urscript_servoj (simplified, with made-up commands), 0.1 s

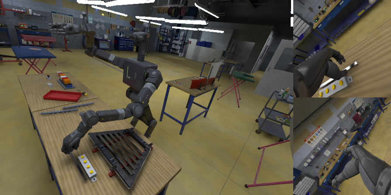R joints 106 48 -58 105 -141 84 -42, 555 -245 1530, 87 47 -11, 47 -88 -1, 96, tips 15 -12 123, 21 106 124, 4 106 125, -13 107 122, -28 104 102. L joints 51 14 -20 52 22 -61 5, 680 246 918, 2 0 -100, -100 5 -2, 25, tips 15 -27 125, 24 -67 126, 6 -67 126, -10 -40 66, -21 -39 60. Torso joints 391. Base. Camera 852 894 1587, -68 -60 -43, -70 69 15
right: servoj([1.8586, 0.8385, -1.0201, 1.8253, -2.4694, 1.4643, -0.7389])
right: rq_move(0)
right: set_thumb([0.015, -0.012, 0.123])
right: set_index([0.021, 0.106, 0.124])
right: set_middle([0.004, 0.106, 0.125])
right: set_ring([-0.013, 0.107, 0.122])
right: set_little([-0.028, 0.104, 0.102])
left: servoj([0.8856, 0.2448, -0.3543, 0.9077, 0.3850, -1.0580, 0.0786])
left: rq_move(188)
left: set_thumb([0.015, -0.027, 0.125])
left: set_index([0.024, -0.067, 0.126])
left: set_middle([0.006, -0.067, 0.126])
left: set_ring([-0.010, -0.040, 0.066])
left: set_little([-0.021, -0.039, 0.060])
set_torso([0.391])
set_base([0.000, 0.000, 0.0000])

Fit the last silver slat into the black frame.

left: servoj([0.8883, 0.2356, -0.3597, 0.8770, 0.3764, -1.0358, 0.0767])
left: rq_move(189)
set_base([0.000, 0.000, 0.0001])
